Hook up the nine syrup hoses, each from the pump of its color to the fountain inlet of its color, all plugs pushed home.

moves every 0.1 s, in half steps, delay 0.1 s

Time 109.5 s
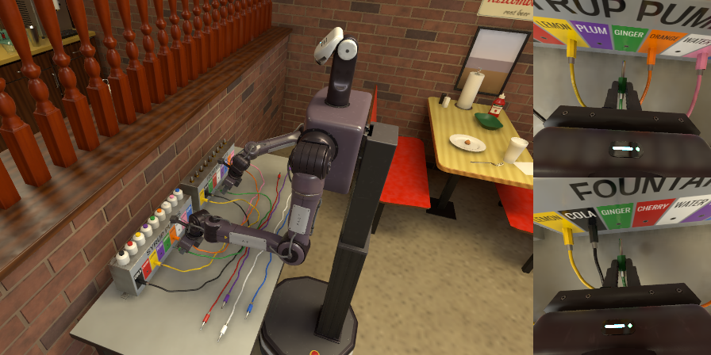C537 R457762572460591513531500595013e558689597 L425762477460591513531500595013e529703434

hold
hold
R487496504 L487496504
R471496511 L473494510
R469496511 L471494511
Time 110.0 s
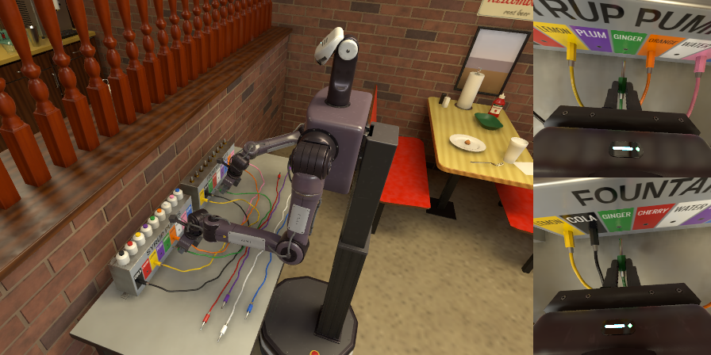C537 R454761573460591513531500595013e557690596 L423762478460591513531500595013e528703434

R477498508 L477498508
R483498505 L483498505
R483498507502500502500 L483496505500500502500
R475496508503500504500 L477496508501500504500
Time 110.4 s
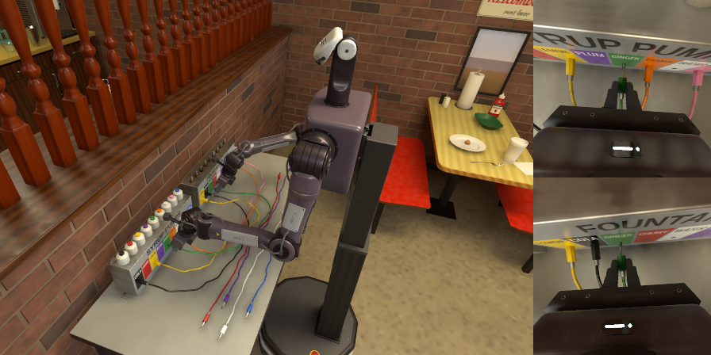C537 R449762575460591513531500595013e552689595 L418762480460591513531500595013e523703437

R469494511501500506500 L469494509503500506500
R462492512 L463492512503500508500
R460492513501502508500 L462490512
R460490513 L463490512504500510500
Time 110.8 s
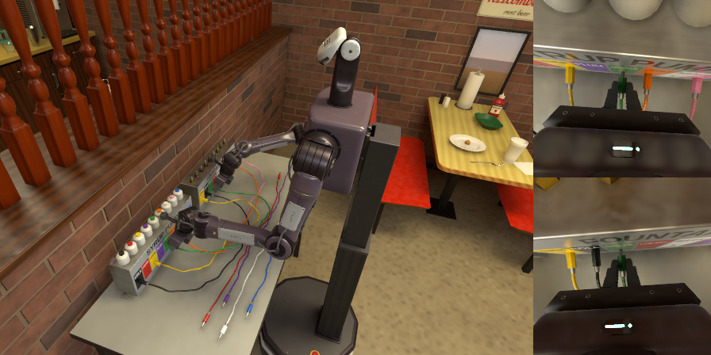C537 R446762576460591514530499595013e549689593 L415762481460591513531500595013e518702439

R456490513502502510500 L460490513
R454490516 L458490513
R454492516 L456488513
R456492515500502510500 L458488513
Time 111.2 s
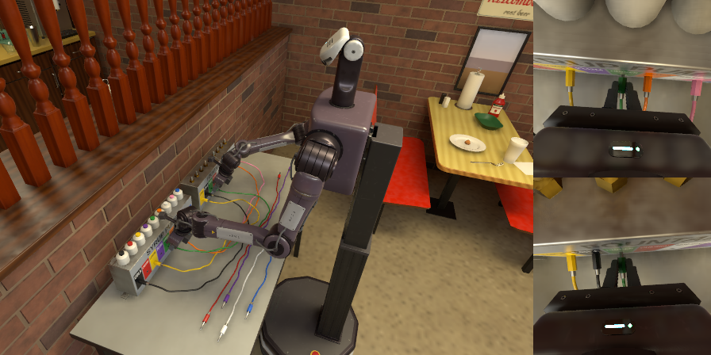C537 R445761576460590514530499595014e547688592 L414762482460591513532500595013e516701440

R458492515 L460488513504500512500
R458494515 L463488512
R458494513 L462488512
hold
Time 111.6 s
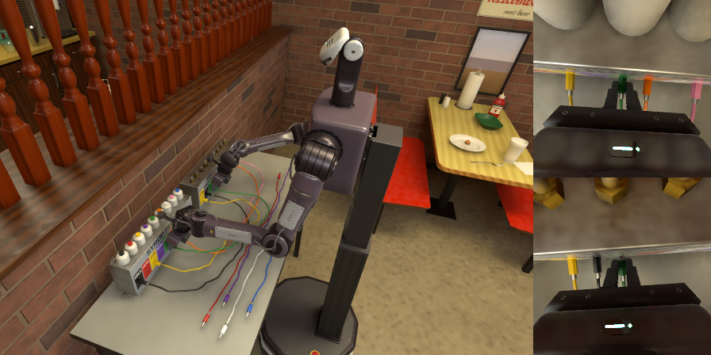C537 R443761577459590514530499595013e545688592 L413762482460591513532501595013e515701440

R465496512 L465488512
R487498504499502504500e506494511 L485492505503498506500
R508502499498502500500 L504496497502498502500
R512504498 L508496497500498500500
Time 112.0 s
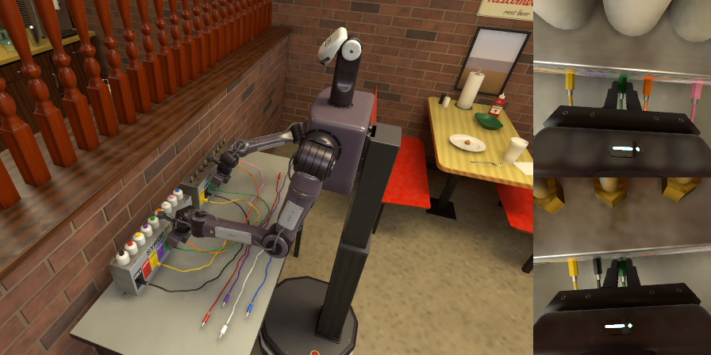C537 R443761577459590514531499595013e545688593 L413762482460591513532500595013e515701440

R512504498500500500500
hold
hold
R510504498500500498500
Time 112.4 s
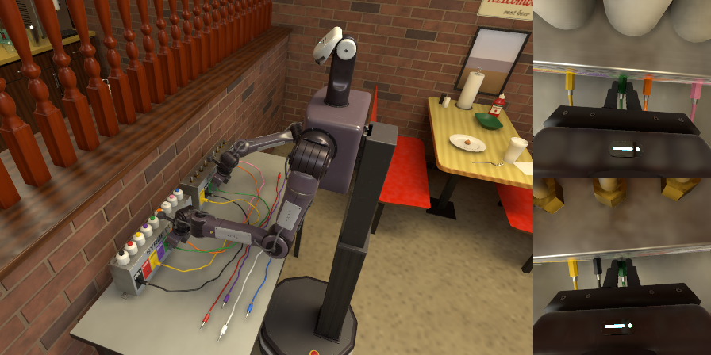C537 R443761577459590514531500595013e547688594 L413762482460591513532500595013e517702439

R510504498500500498511
R506500499
R508500499500500500500 L508496497
R527504491
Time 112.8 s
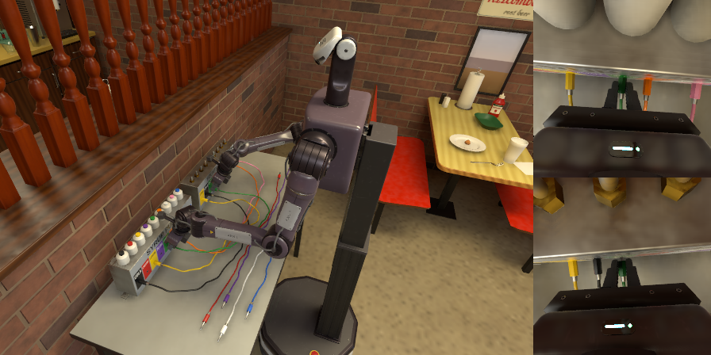C537 R443761577459590514531500595013e548688594 L413762482460591513531500595013e518702439

R550508486500500498500
R545504489
R527500493 L510496496500500500500
hold
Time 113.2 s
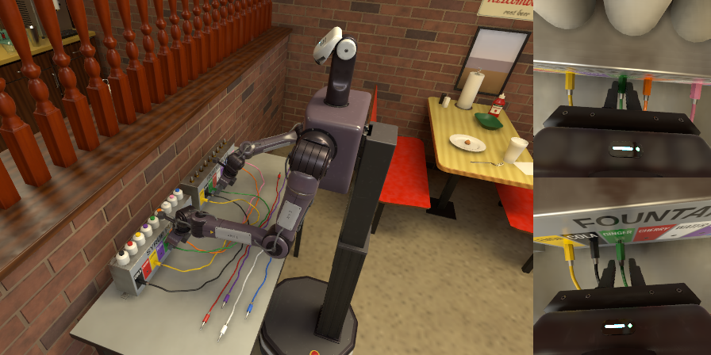C537 R451762574459590514531500595024e553689595 L413762482460590513531500595013e518702439

R506498497
R504498497500500500476
hold
hold
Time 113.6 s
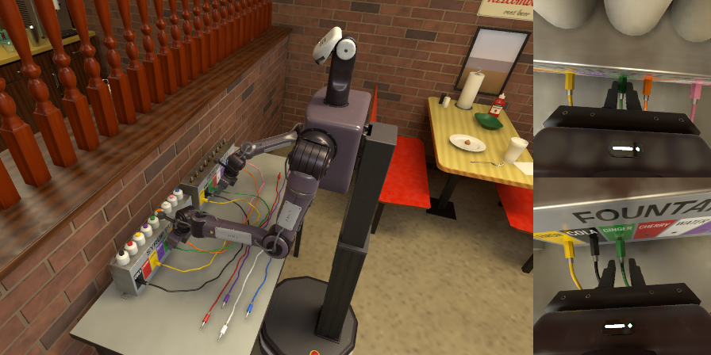C537 R451763574460590514531500595024e554689596 L413762482459590513531500595013e518702439

hold
hold
hold
R502496500
R494496503
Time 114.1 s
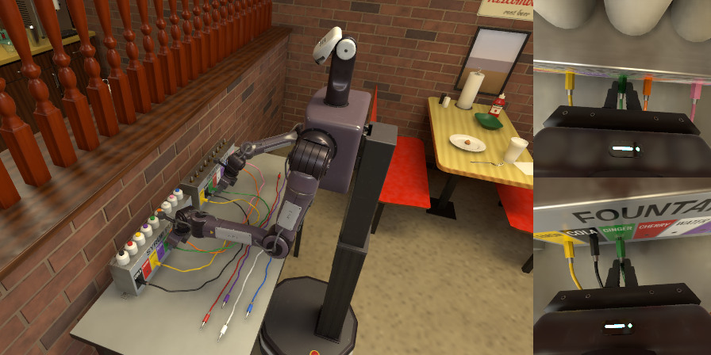C537 R451763574460590514531500595008e554689595 L413762482459590513531500595013e518702439

R483494507501500504500
R473492511501500506500
R464490514501502508500
R454490518502504510500 L510496498
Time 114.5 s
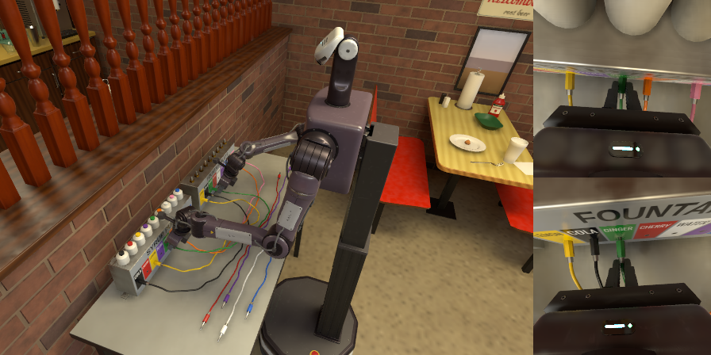C537 R451763574460591513530499595008e553689595 L413762482459590514531500595013e517702439

R448488519502504512500
R448486519
R450484518500502514500
hold
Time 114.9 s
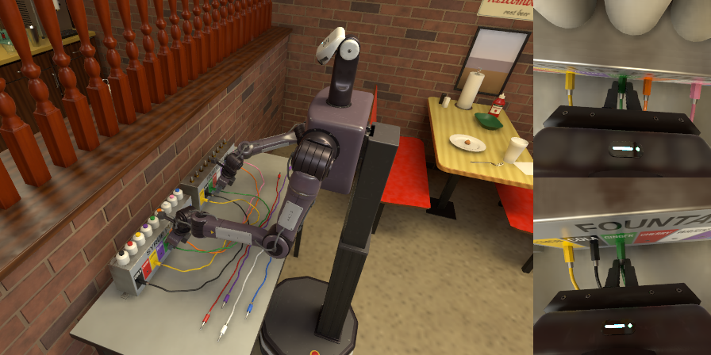C537 R449763575461591514530498595008e551689594 L413762482459590513531500595013e517702439

R460486515
R485490507499504508500
R510494498498504502500e512498508
R515496495498502502500
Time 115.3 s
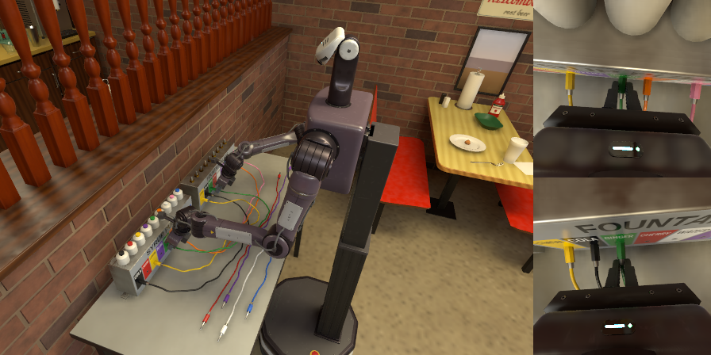C537 R449763575460591514531499595008e551689594 L413762482459590513531500595013e517702439

hold
hold
R506496497 L503498495
R500498498500500500519 L501498496500500500514
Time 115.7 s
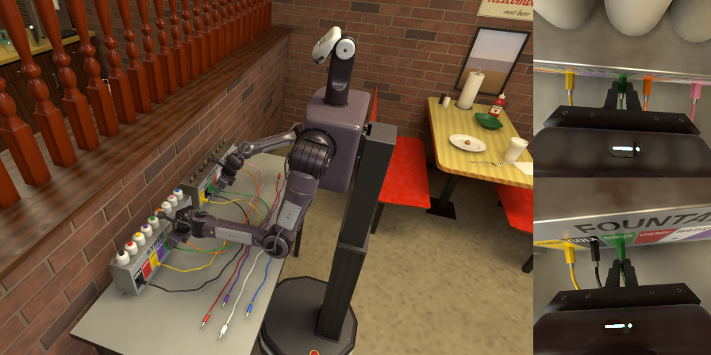C537 R449763575459590513531500595008e552689595 L413762482459590513531500595013e518702439

L500498498
hold
hold
hold
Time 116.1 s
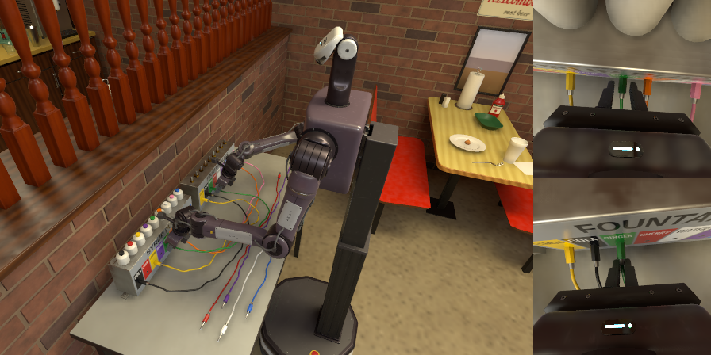C537 R449763575459590514531500595015e552689595 L413761482459590514532500595027e517702439

hold
R502496500 L504498499
R512482500500504502500 L511484494500496500500
R527466502503512506500 L522470486500490500500
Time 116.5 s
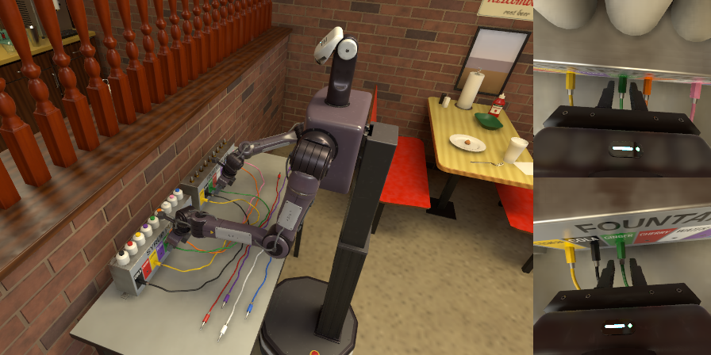C537 R449762575459590514532500595027e552689595 L413761482460591513531500595027e517702439

R544458509504524510500 L533462476500478502500
R558458519504532512500 L541462465500468500500
R568464529506534511500 L545466454500466500500
R571472537508536511500 L546472446500466500500
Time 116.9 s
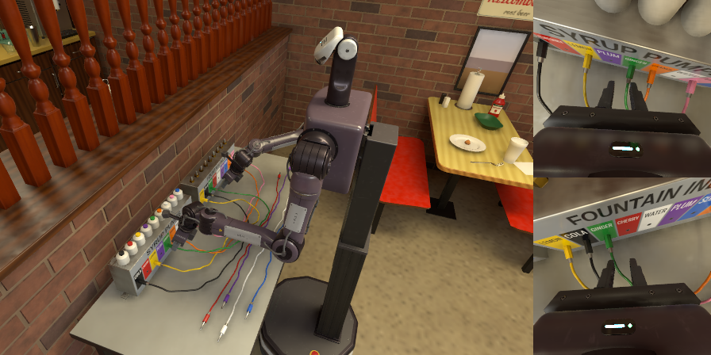C537 R459753577456587524549500587027e562689599 L420753475458590506513500599027e525703436

R572480541508536509500 L545478440500464500500
R572486543505536507500 L542484438500464500500
R572490545505536505500 L542490436500466500500
R573492547507536505500 L542492434500466500500
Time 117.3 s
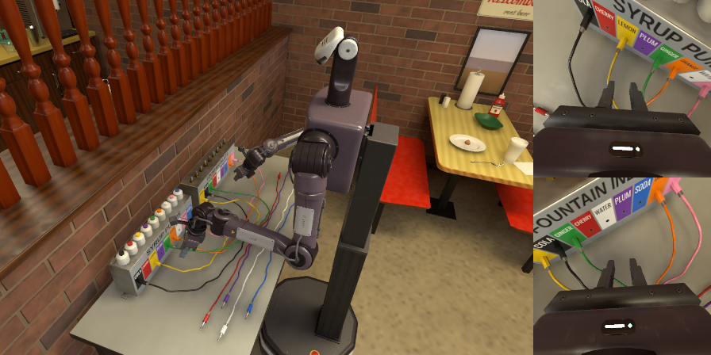C537 R475749587460582540571501570027e573684606 L430749462457590495486500599027e535702428

R573496547505536503500 L542496434500466500500
R571500549502536502500 L542500434500466500500
R571502549502536500500 L542502434500464498500
R571504549502536500500 L540504433500464498500
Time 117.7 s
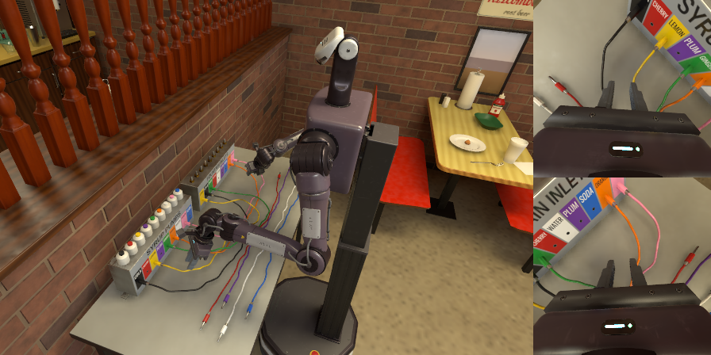C537 R491749597471581552588500548027e582679610 L439749448460590484461499592027e543699421

R571506549498536498500 L538508433500466500500
R569508547496536499500 L538510435498466500500
R571512547496536499500 L538512433498464500500
R567514550494536499500 L538516433500464500500
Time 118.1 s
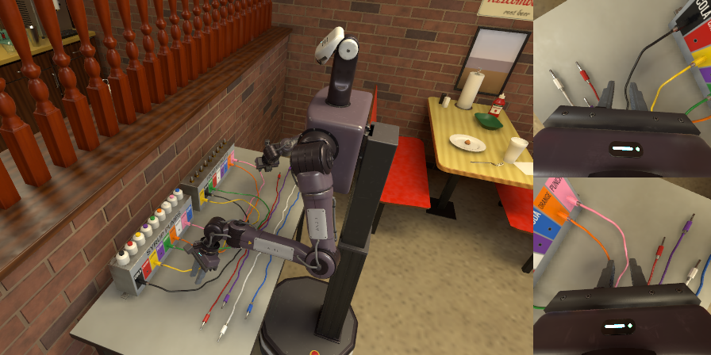C537 R506751608487582556598500522027e593679607 L447750433466590474438500578027e549696416

R567520550492534499500 L538520435500466500500
R565524548490536500500 L536524437500466500500
R560528545488536500500 L531530442500466500500
R551530540488536500500 L525534453500464500500
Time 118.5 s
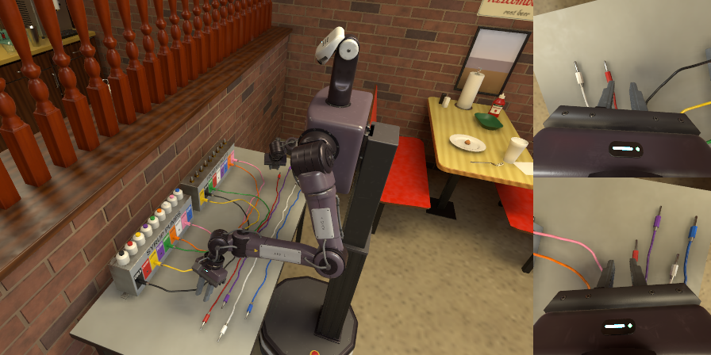C537 R521756619502586551600501495027e606683595 L454755419474591466419499559027e554694416

R535530527488536502500 L517532467500464498500
R518528513488532502500 L507526483500468498500
R507516505494520501500 L503516493500482500500
L502504500500494500500
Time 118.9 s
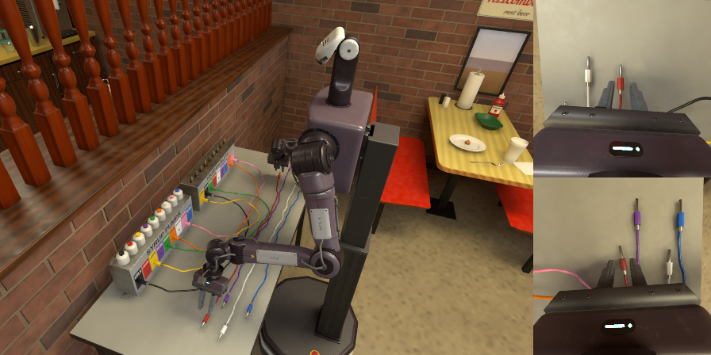C537 R527762624513591540595500470027e606692579 L457762413484591461407500537027e552696417

hold
hold
hold
hold
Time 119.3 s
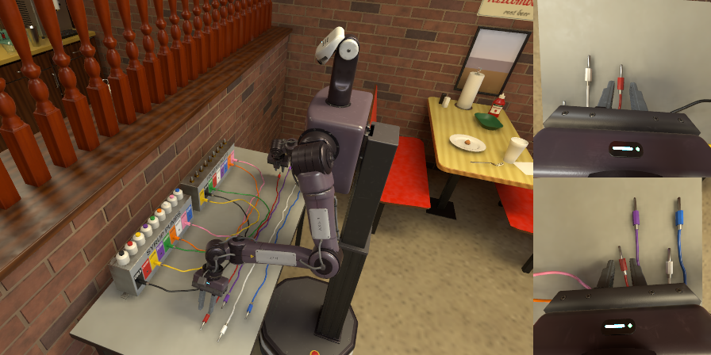C537 R528762624513590541595500469027e606692579 L457762413485591461407500536027e551696417

R501522494500494500500 L502522498500498500500
R500542490498486500500e503494516 L503544495500496500500e495506507
R503544493498484500500e503492520 L504544497500494502500e493506507
R502534498500486500500e501492516 L502534500500494502500e489506510
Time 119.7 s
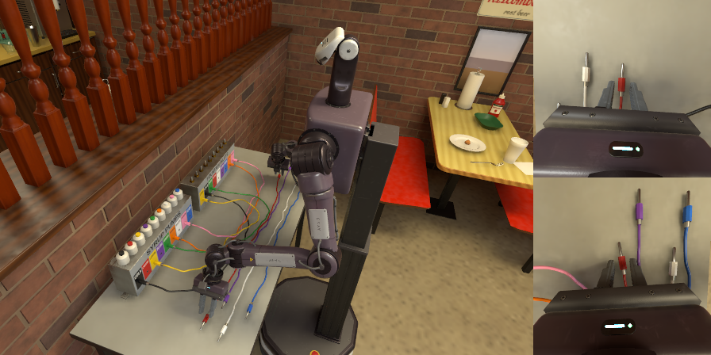C537 R527768623510591541597500476027e606692581 L458768412486591460406500534027e550696418

R502526498500490500500 L502524502500496500500e492506511
R500516498 L502516500
R502508498 L502508500
hold
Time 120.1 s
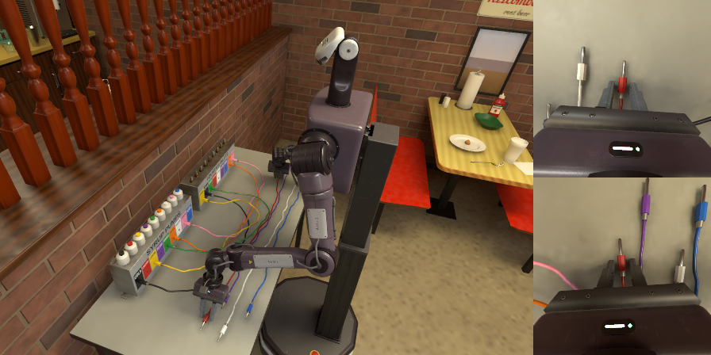C537 R527773622508591541598500481027e606691583 L458773413487591460405500532027e549698420

hold
R502500500500500500473 L502500498500500500473
hold
hold
hold
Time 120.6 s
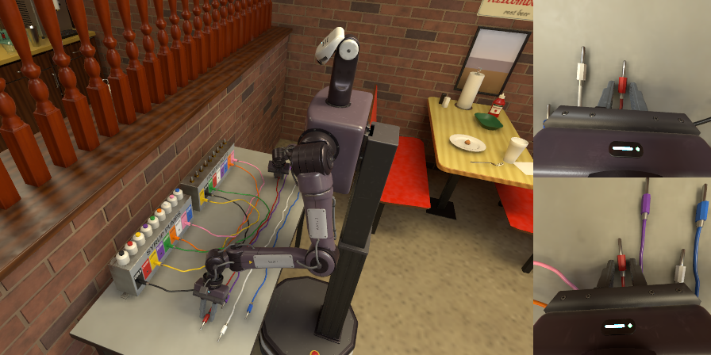C537 R527774622508591541598500481022e606691583 L458774413487591460405500532027e549698420

hold
hold
R500498500 L500498500
R496486499500496500500 L498488500500504500500
R491470497500490502500 L494476503500512500500
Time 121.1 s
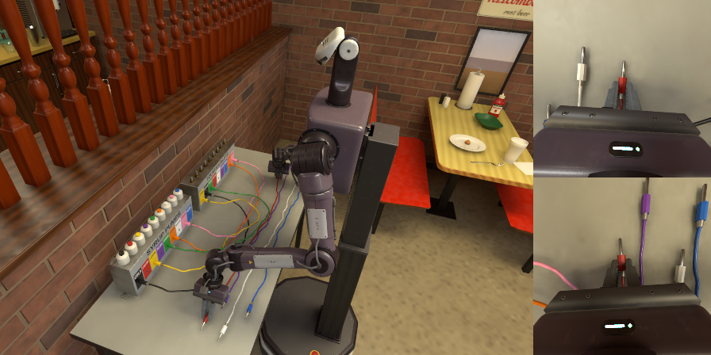C537 R527774622508591541598500481013e606691583 L458773412487591460405500532013e549698420

R483454495500480502500 L491464506500522502500
R474446488500472500500 L489456506500530502500
R462446478500468500500 L482452511500536500500
R455450471500466500500 L477454518500536500500
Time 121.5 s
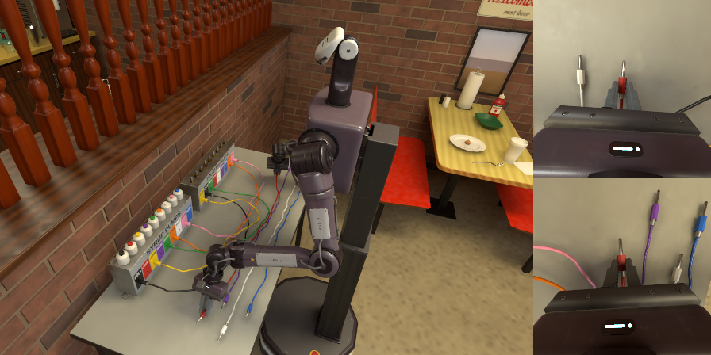C537 R523765621502591542600500495013e608690583 L455766414480591462411500546013e552696418

R446458466500466500500 L471456523500536500500
R443466461500468500500 L468460526500536500500
R442472457500468500500 L464466528500536500500
R442478455500466500500 L462472531500536500500
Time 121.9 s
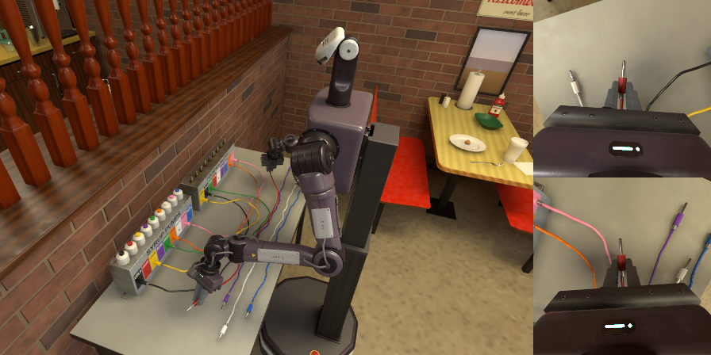C537 R512755614491591541598500521013e605690585 L449757419471591469428500569013e553696419

R440482453500466500500 L461478535500536500500
R440486455500468500500 L459482535500536500500
R440492455498468500500 L457488535500536500500
R438496454498466502500 L458494537502536502500
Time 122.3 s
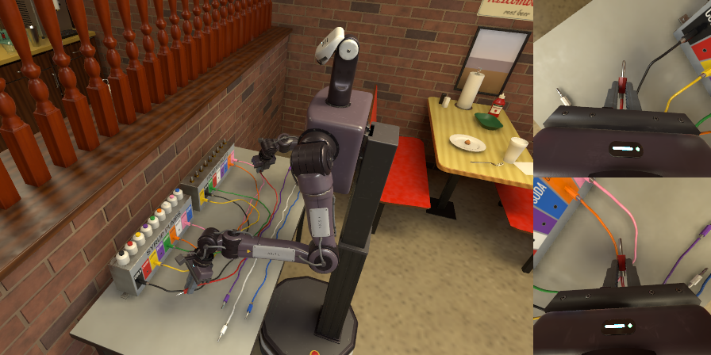C537 R498752604482591538589499545013e598693587 L440752426464591478449501586013e550699424

R438500454500466502500 L458500537502536502500
R440502455500468500500e449506510 L459504535500534500500
R440506455500468500500e446508507 L457506535500536500500
R438510458500466500500e448508503 L457512533500536500500
